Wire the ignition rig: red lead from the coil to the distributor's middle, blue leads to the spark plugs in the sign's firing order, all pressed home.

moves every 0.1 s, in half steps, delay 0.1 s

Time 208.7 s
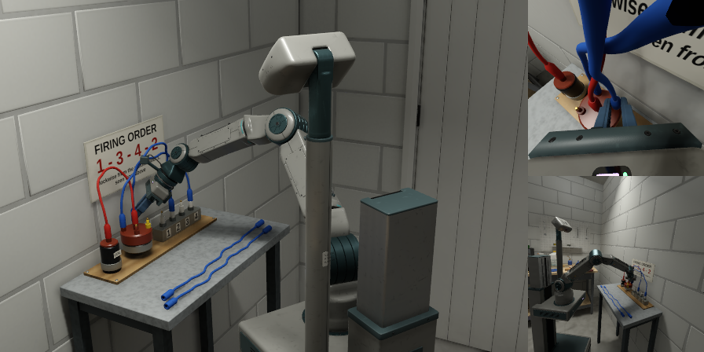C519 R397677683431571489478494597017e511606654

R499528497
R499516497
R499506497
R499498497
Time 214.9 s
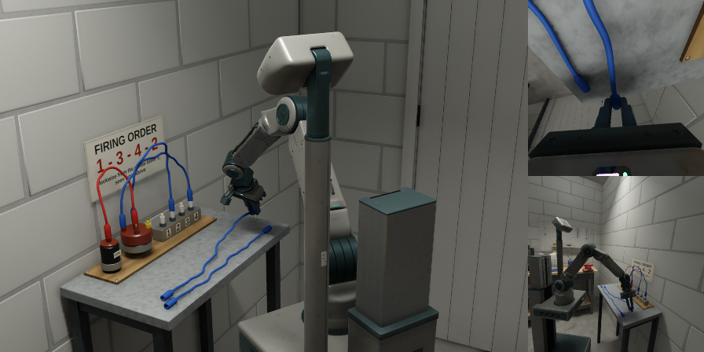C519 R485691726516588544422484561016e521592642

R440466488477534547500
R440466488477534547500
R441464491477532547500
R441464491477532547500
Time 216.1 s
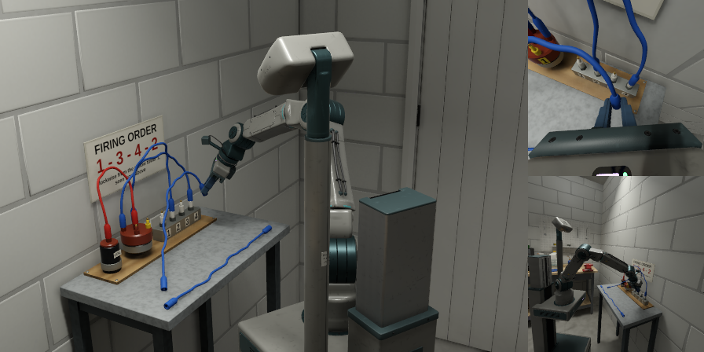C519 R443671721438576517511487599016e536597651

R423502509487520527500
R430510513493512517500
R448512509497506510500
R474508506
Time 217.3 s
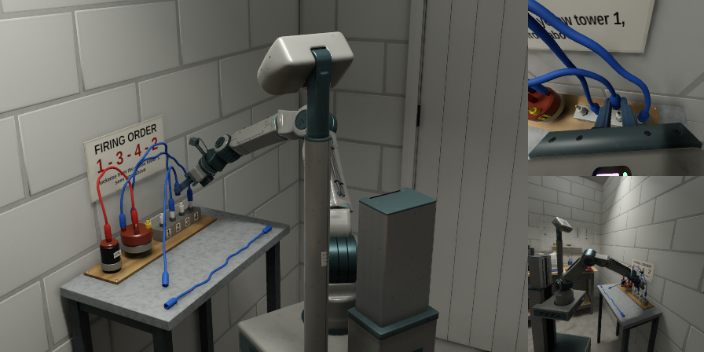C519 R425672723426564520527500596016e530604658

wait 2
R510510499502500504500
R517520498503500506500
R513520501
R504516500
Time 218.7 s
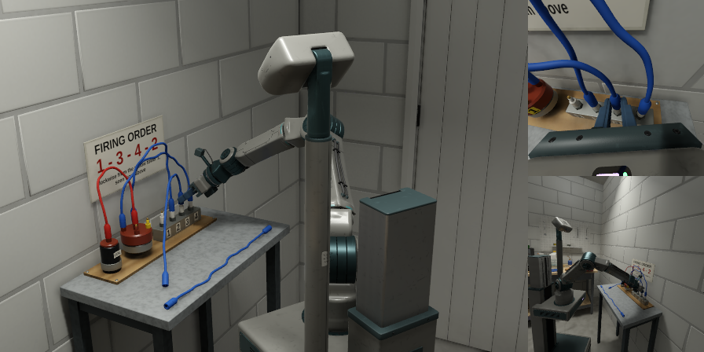C519 R427681723423560522527499596016e536610663

R500542500
R498548499
hold
hold
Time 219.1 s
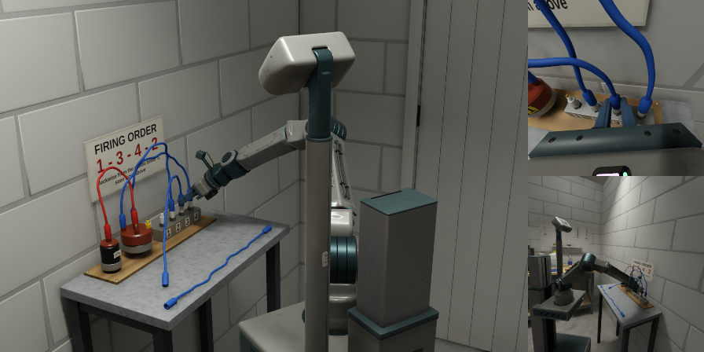C519 R427682723423559523527498596016e537611664

R499528497
R498514499
R498504499
R498496499
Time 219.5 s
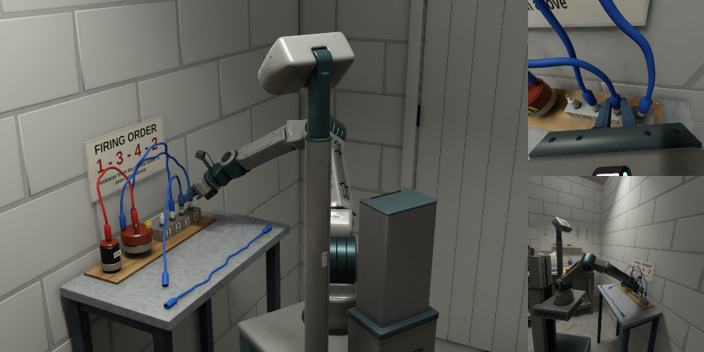C519 R427682723423560522527499596016e536610663

hold
hold
R501494498
hold
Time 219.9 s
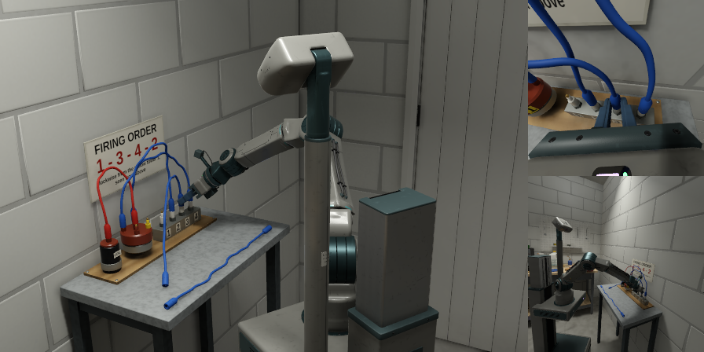C519 R427682723424562521527499596016e535609663

hold
R501498498
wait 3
R500498500500500500500
hold
hold
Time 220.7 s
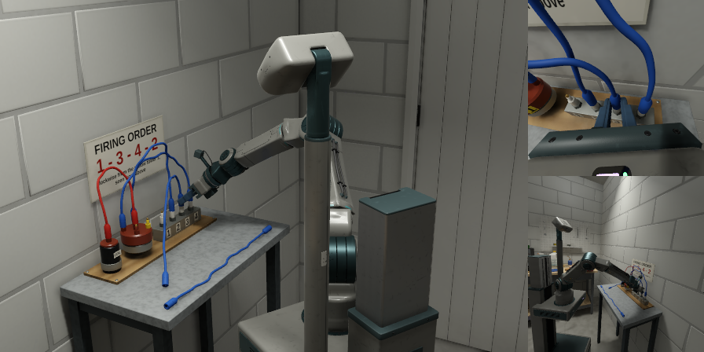C519 R427682723425562521527499596016e534609663

hold
R501500498500500500510
R501500498500500500509
R500500500
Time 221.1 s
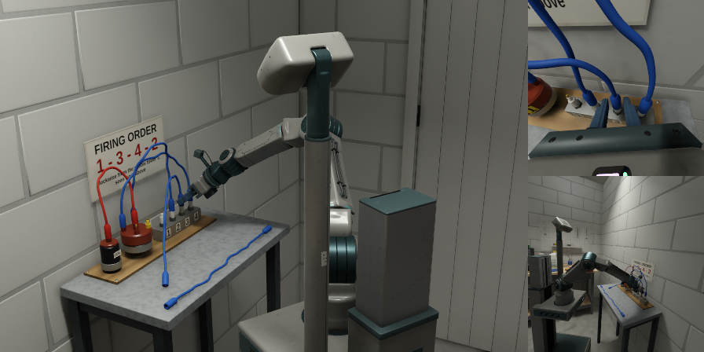C519 R427682723425562521527499596025e534609662

hold
R505498499
R520490493499500502500
R538478487
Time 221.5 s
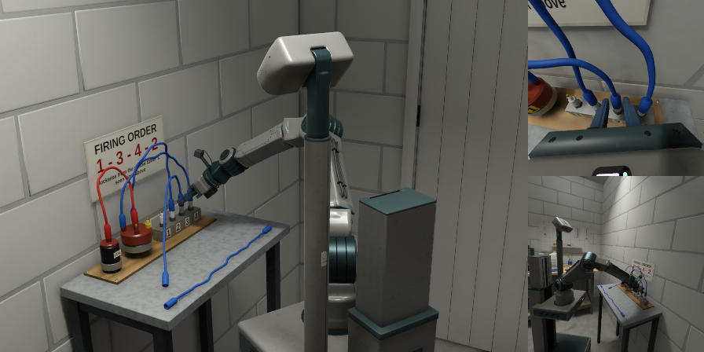C519 R429681723424562521527500596025e536608662

R555470474497502498500
R560472452490506494500
R539488416477516484500
R511506386463524476500
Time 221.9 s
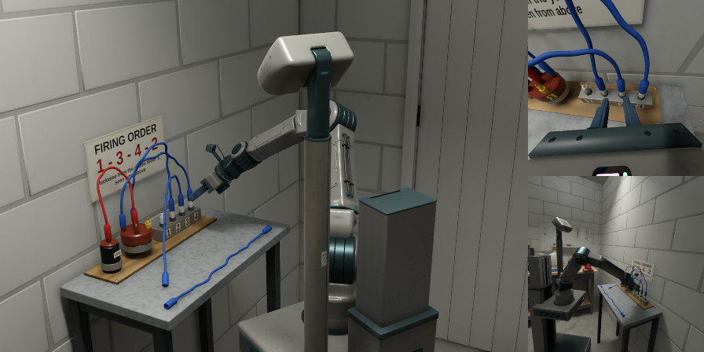C519 R440676712429567520533507594025e541597651

R491516372459528471500
R491518372457530470500
R491516372457530470500
R488516370457530470500
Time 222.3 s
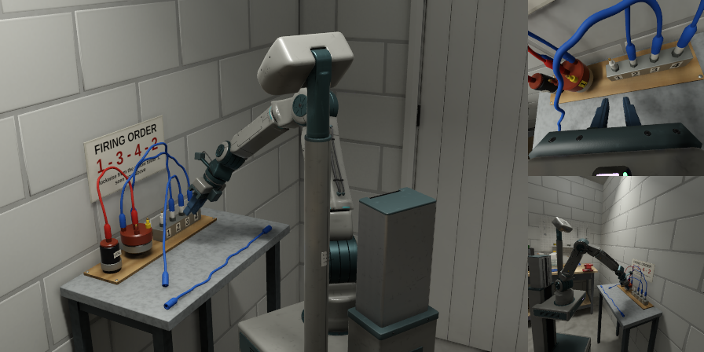C519 R437680684447584509555526579025e525585630

R488514370458530473500
R489514371458528473500
R488512373458528473500
R488512377461528472500
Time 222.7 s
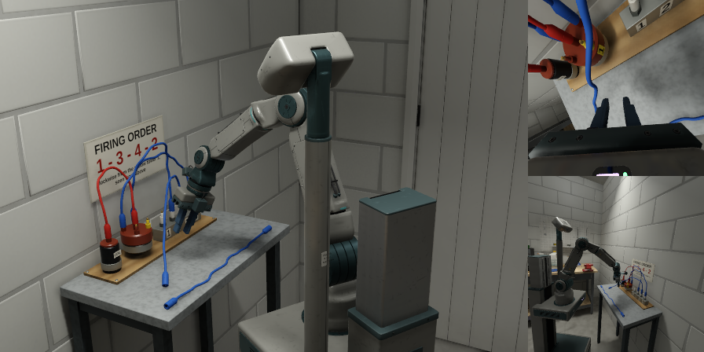C519 R434683656464593490576536554025e517582621

R489510392465524477500
R490508413471520483500
R493506440478514487500
R495504460486508492500
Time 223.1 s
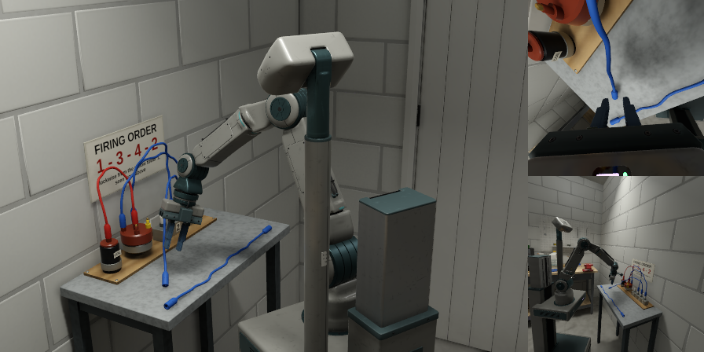C519 R431685636474593474588534533025e512583619

R499500481493504496500
hold
hold
R499500502
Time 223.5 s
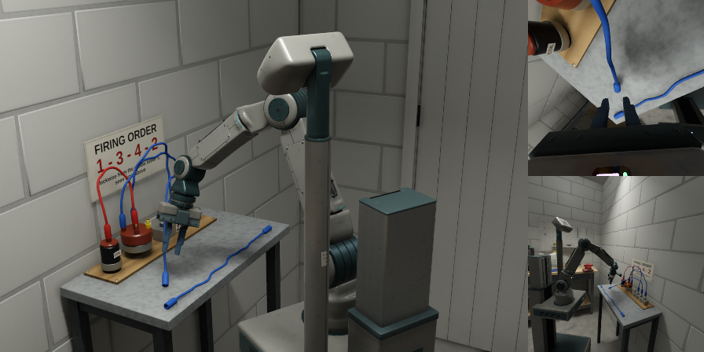C519 R431685634475592472589534531025e512583619

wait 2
R501504498
R497524489500498500500
R493546480
R490564478500496500500
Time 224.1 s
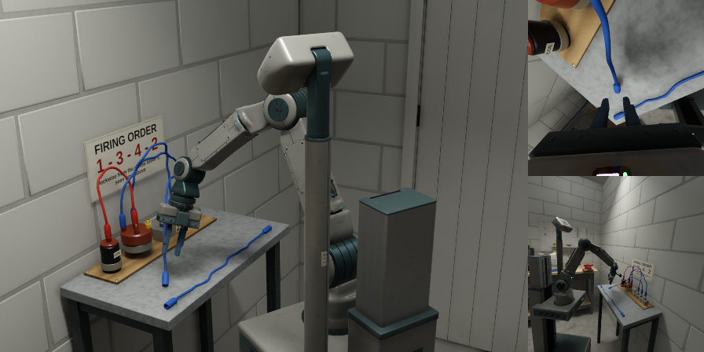C519 R430688633475592471589534531025e509584621

R486568480
R485558489
R488540497
R493520500
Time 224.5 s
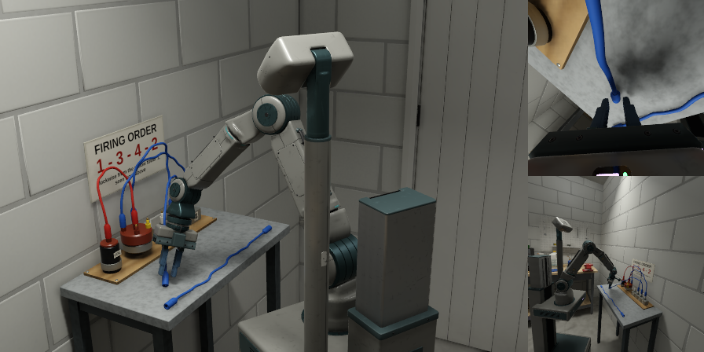C519 R427702629476592471588534533025e502589626

hold
hold
hold
R500500500498500499500
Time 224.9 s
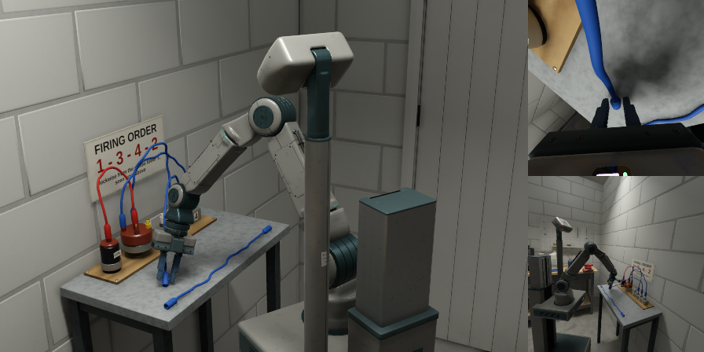C519 R426703629475592471588534533025e502590626

R500500500498500499475
hold
hold
hold
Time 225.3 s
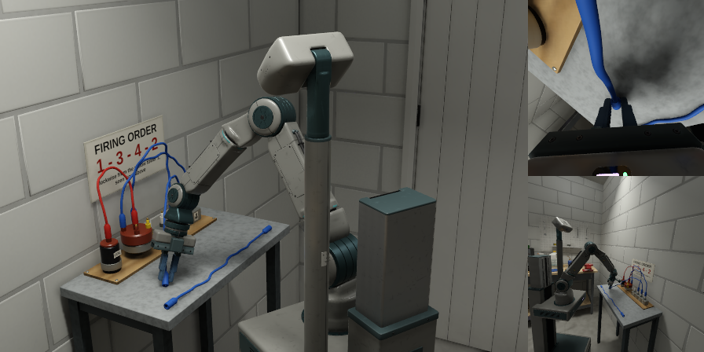C519 R426703629476592470588534533017e502590627

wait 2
R500496500502500501500
R500474504505496503500
R498450508511494504500
R491426520523488509500
R483412537534480513500
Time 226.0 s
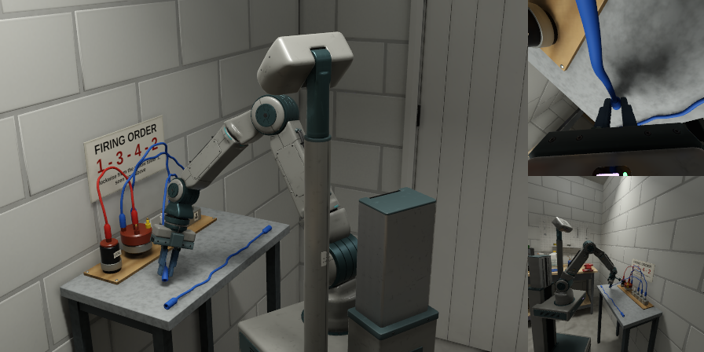C519 R426696631474593476586534538017e506585620

R474408552543474518500
R470412564551472520500
R467422569552472521500
R463434568552470521500
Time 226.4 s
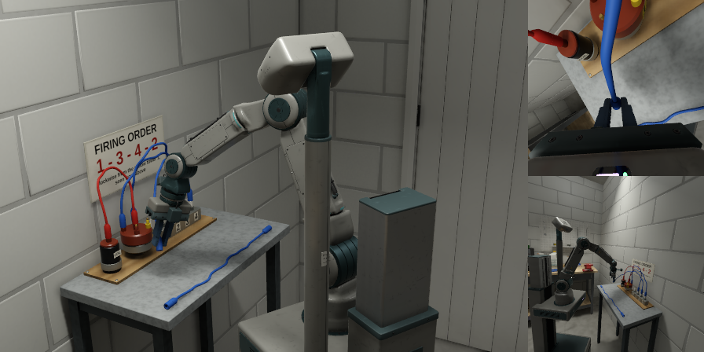C519 R421676643464593502572526564017e513580610

R461450572552470521500
R456462572551472520500
R446482566541480517500
R436500555528486512500
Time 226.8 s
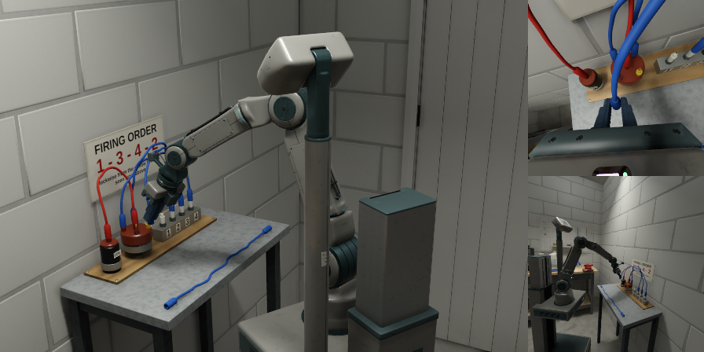C519 R412665658449582527554506584017e512580610

R445512540515492506500
R463512525
R482506511
hold
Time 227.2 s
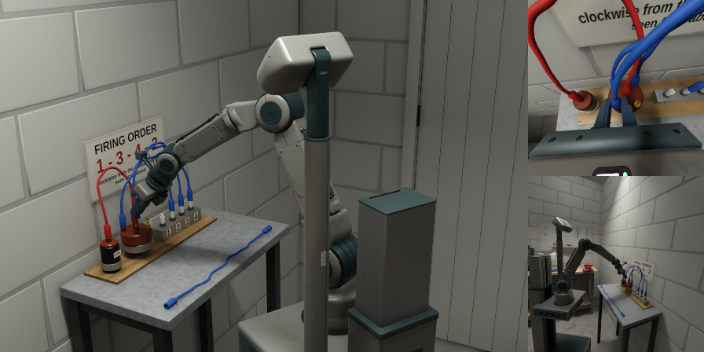C519 R402667666444577532550500587017e505584614

hold
hold
hold
R504510498506500506500
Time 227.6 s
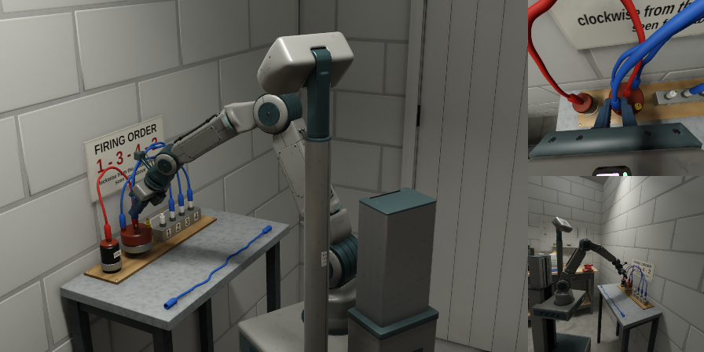C519 R401667666444577532550500587017e505584614

R505516496510500510500
R503516495507500508500
R501516498
R501516503
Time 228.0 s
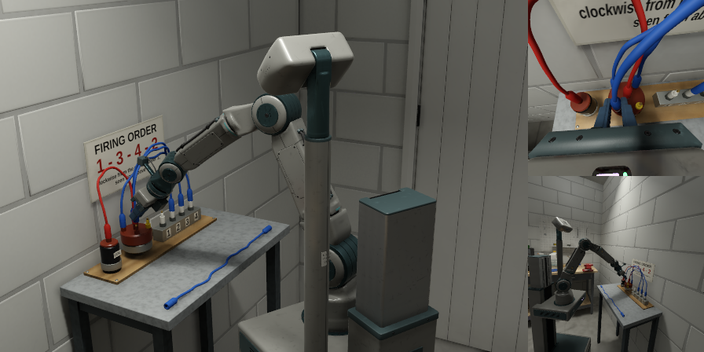C519 R402670665441572535550499587017e504583611

R500516500
R500516500
R500518500
R500518500
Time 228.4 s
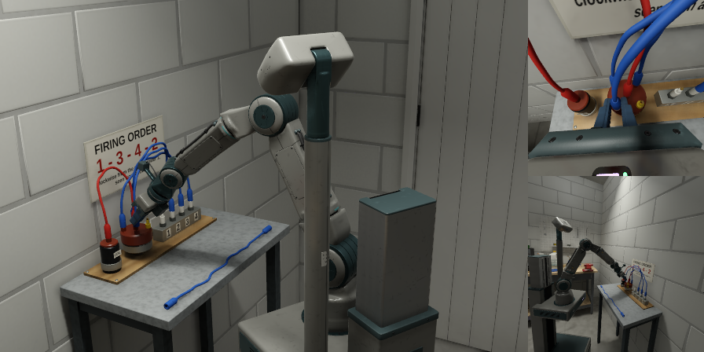C519 R402674665440572535550499587017e502584611

R503522499
R503526499501500498500
R503532499
R503540499
